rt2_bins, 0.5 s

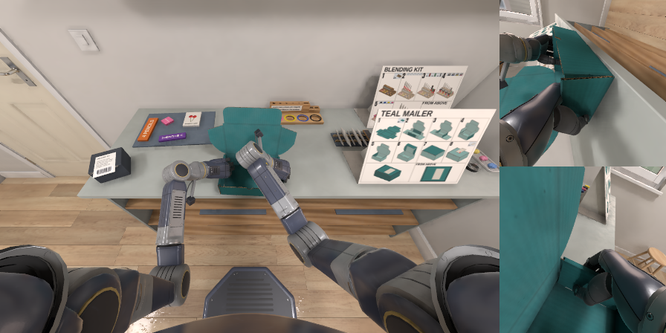R 525 -116 31, 31 -1 -95, -2 -100 0, 16, tips 19 30 123, 21 62 125, 4 62 125, -12 62 121, -27 61 109. L 539 112 25, 69 -1 -72, 2 100 0, 4, tips 15 -40 122, 19 -59 124, 3 -59 125, -12 -60 121, -27 -61 109. Base. Head 0 52. Camera 107 0 607, 61 0 -79, 0 -100 0

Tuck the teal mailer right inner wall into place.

0 124 129 123 128 149 128 255 131 150 118 128 118 124 128 123 126 128 127 127 128 128 127 128 128 128 128 128 128 253 128 128 128 128 128 128 128 128 128 128 128 128 128 128 128 128 128 128 128 128
